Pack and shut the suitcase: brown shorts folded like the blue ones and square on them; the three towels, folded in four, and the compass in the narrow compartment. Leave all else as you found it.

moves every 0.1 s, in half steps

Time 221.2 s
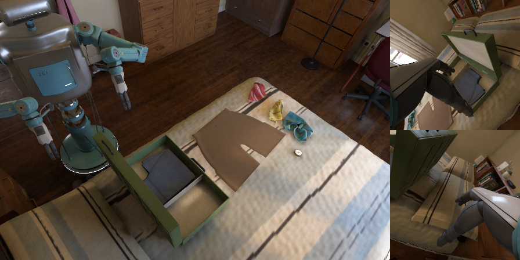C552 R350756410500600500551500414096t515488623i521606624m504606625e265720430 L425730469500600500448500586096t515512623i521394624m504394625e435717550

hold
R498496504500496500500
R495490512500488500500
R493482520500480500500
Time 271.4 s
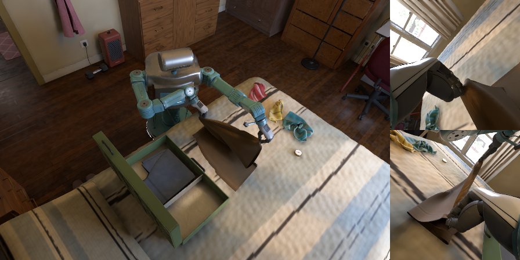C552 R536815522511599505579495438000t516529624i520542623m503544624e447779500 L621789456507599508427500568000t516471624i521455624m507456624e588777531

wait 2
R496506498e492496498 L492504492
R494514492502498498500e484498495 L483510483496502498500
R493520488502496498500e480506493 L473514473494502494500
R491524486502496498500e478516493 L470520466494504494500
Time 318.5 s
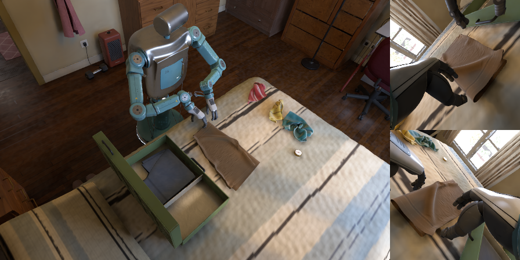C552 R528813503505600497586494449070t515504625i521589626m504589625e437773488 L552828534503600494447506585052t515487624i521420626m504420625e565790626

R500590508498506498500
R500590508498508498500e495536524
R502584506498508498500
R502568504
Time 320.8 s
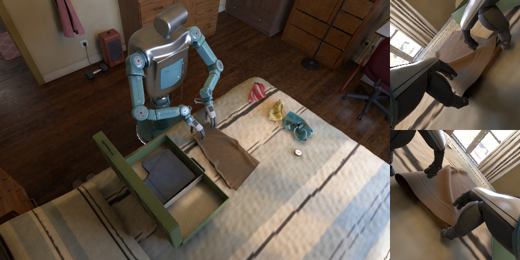C552 R529847506506600496583492445070t515504625i521589626m504589625e437788499 L552845533504600493452508587064t515492624i521413626m504414625e561794628

R504518502 L502530496
R500510502 L500516498500502500500
hold
hold
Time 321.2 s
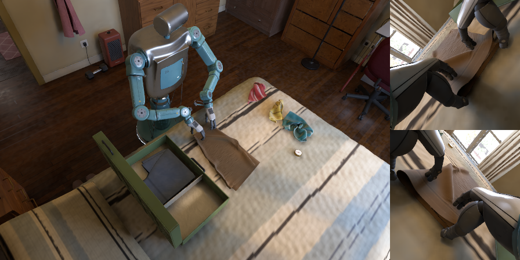C552 R530849506506600496583492445070t515504625i521589626m504589625e437789500 L552849532504600493453508588064t515492624i521413626m504414625e560794627

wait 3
R500502500 L500502500
R502506500 L500506500
R502508500500498500500 L500508500
R500508500 L500508500
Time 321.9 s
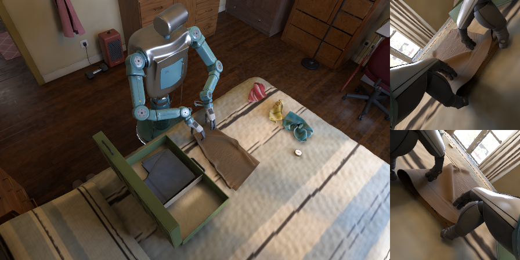C552 R530850506506600496584492446071t515503625i521589626m504589625e437789500 L552850532504600493453508588064t515493624i521413626m504414625e560795627

R500510500t500501500 L500510500
hold
R498508500
L502508502
R498508498t501501500 Lt501500500m500499500
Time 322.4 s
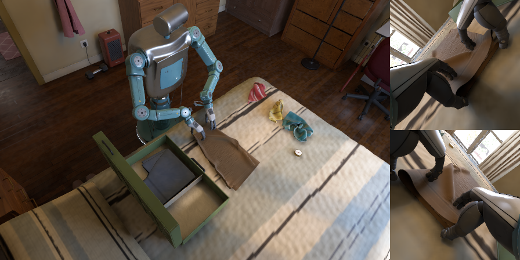C552 R530850506506600496584493446071t514503624i521589626m504589625e437789500 L552850532503600493453508588064t515493624i521413626m504414625e560794627

hold
Rt501502500
L500508502
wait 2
Rt501506500i500497500m500495500 Lt500494500i500505500m500505500
Rt500506500
Ri500496500m500495500 Lm500505500
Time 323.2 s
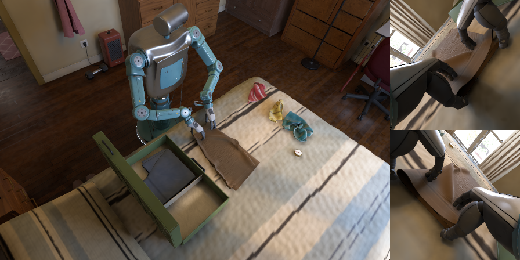C552 R530850506506600496584493446068t515503624i521587626m504586625e437789500 L552850532503600493453508588061t515492624i521417626m504416625e560795627

Rt500507500i500496500m500495500 Lt501494500i500505500m500505500
Ri500496500m500495500 L502506500i500505500m500505500
Ri500496500m500495500 Li500505500m500505500
Rt500507501i500496500m500495500 Lt500494500i500505500m500505500
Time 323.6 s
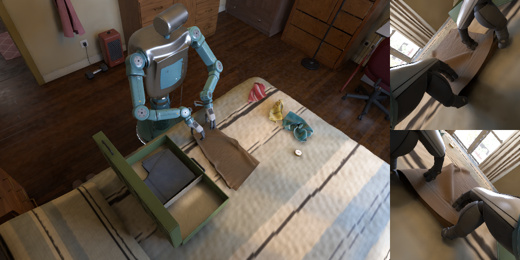C552 R530850506506600496584493446062t515505624i521583626m504581625e437789500 L552850532504600493453508588054t515490624i521421626m504420625e560795627

Ri500496500m500495500 Lt500494500i500505500m500505500
Ri500495500m500495500 Li500506500m500505500
Rt501505500i500495500m500495500 Lt500495500i500506500m500505500
Ri500495500m500495500 Li500506500m500505500
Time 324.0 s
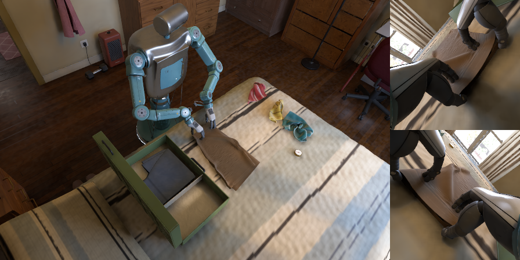C552 R530850506506600496584493446056t515506625i521578626m504576626e437789500 L552850532504600492453509588045t515485624i521426626m504425626e560795627

Ri500494500m500494500 L500508502t500495501i500507500m500506500
Rt500506500i500494500m500494500 Lt500496500i500507499
Rt500506500i500493500m500494500 Lt500495500i500508499m500506499
Rt500506500i500493499m500494499 L500510504t500494500i500507500m500506500
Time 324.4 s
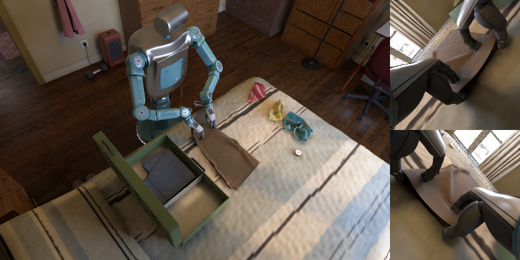C552 R530850506506600496584492446048t515508624i521572626m504571626e437789500 L552850532504600492453509588036t515482624i521432626m504429626e559795627

Rt500507500i500493499m500494499 Lt500495500m500506500
Rt500507500i500493500m500494500 Lt500495500i500507500m500506500
Ri500495500m500495500 Lt500494500i500509499m500502499
Rt500507500i500495500m500495500 Li500507499
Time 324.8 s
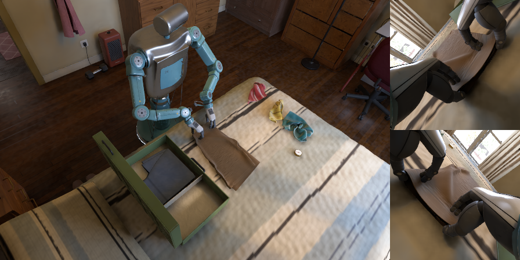C552 R530850506507600496584492446037t515513624i521565626m504566626e437789500 L553850531504600491453510588027t515476625i522436627m504432626e559795627

Rt500507500i500493499m500494499 Lt500494500i499504499
Rt500507500m500494500 Lt500494500
R496510502t500507500i500493500m500494500 Lt500494500
Rt500507500i500494500m500499500 Lt500494500
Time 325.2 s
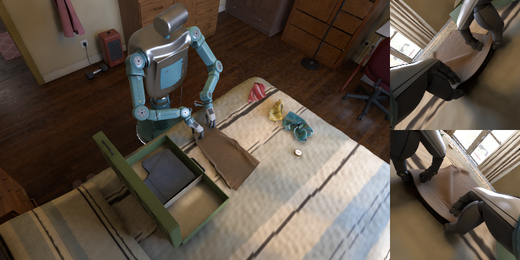C552 R530850506507600495584491446027t515519625i521560626m504562626e437789500 L552850532504600491453510588022t515470625i521435627m504432626e559795627

Rt500507500i500494500m500499499 Lt500494500
R494512502t500507500i500492499 Lt500493500
Rt500507500i500496499 Lt500493499
Rt500507500 Lt499492499
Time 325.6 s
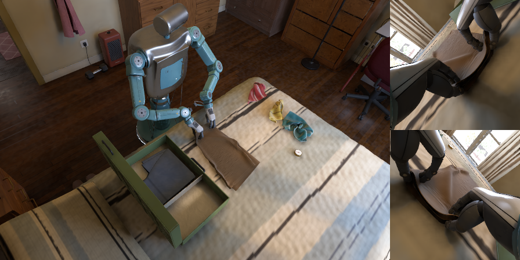C552 R530850506508600495584491446020t515526625i522558627m504562625e437789501 L552850532504600491453509588017t516466626i521435627m504432626e559795627

Rt500508500 Lt499492499
R496510502t500508500 Lt499493499
Rt499508500 Lt499492499
Rt499508499 L500508504
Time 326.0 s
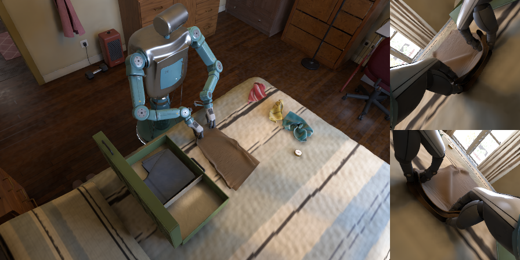C552 R530850506507600495584491446013t516532625i522559627m504562625e437789501 L552850532504600491453510588010t515459625i521435627m504432626e559795627

Rt499509499
Rt499509499 L500510504t500496500
Lt500497499i500508498m500502500
Rt500510497i499489497m500496499 Lt501490495i500513496m500505498
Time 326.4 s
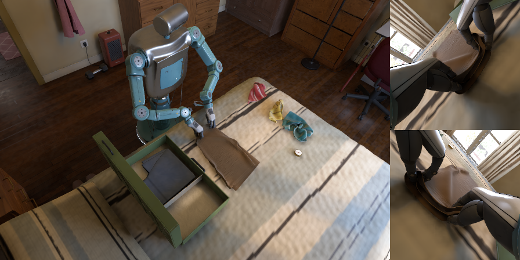C552 R530850506507600495584491446009t515537626i522560627m504562626e437789501 L552850532504600492453509588007t515455625i521435627m504432626e559795627

Rt501517494i498484495m500493498 Lt502481492i499520494m500509497
Rt502522491i498480493m500491497 Lt502481492i499520494m500509497
L500510506
hold
Ri498482493
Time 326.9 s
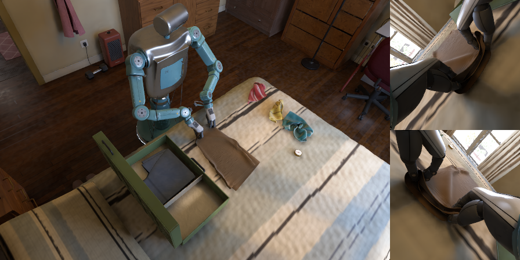C552 R531850506508600495584491446002t516541625i521557627m504559625e437789501 L552849531504600491453510588000t516453624i522438627m504436624e559795627

hold
R494510500
hold
Rt502520492
hold
hold
hold
L500510506
hold
R494512498
hold
R494510498
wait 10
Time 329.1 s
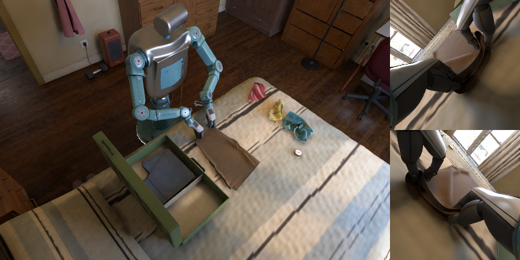C552 R531850506508600496584491446002t515540625i519557627m504559625e437789501 L552849532504600491453510588000t516452624i522438627m504436624e559795627

R490502502500502502500 L496502508
R486492503 L494492510
R484478505 L491478514
R486466507 L489466513
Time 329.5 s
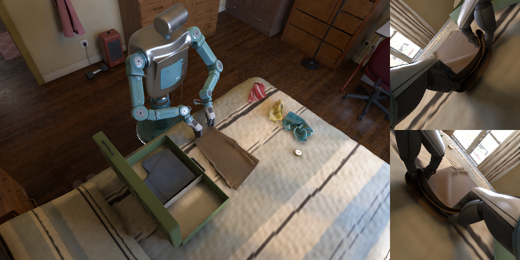C552 R528846507507600496584492446002t514541625i519556627m504558625e435789500 L551846534504600492453508588000t515452624i522438627m504438624e560795628

R485462511 L489462513
R486462509 L491462512
R486460509i501482493 L491462512502500500500
R486462509 L489462511
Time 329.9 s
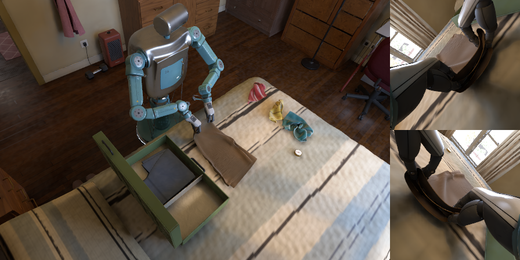C552 R525838510507600495583492446002t515541625i522556627m504558625e433787498 L549838536504600493453508588000t515452624i522438627m504438624e562793630

R488468509m501494497 L492468510
R490476507t501521491 L494476508
Rt501521491
R498496500m500494498
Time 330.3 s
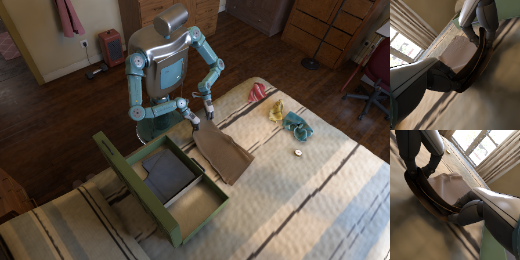C552 R524834511507600495583492446001t517541625i524555627m504558625e432786497 L547834537504600493453508588000t515452624i522438627m504438624e563793630

L500500500
R500500500
hold
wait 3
R496488502e502492494 L498488504
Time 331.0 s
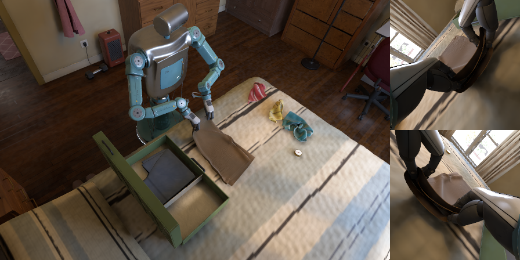C552 R524834511507600495583492445001t517541625i524555627m504558625e432786497 L547834537504600493453508588000t515452624i522438627m504438624e563793630

R494474506498502500500e502488490 L494474506498500498500
R492460510498502498500 L492460508e512488499
R487452511498500498500 L490452509498500498500
R487446511 L487448511498500498500
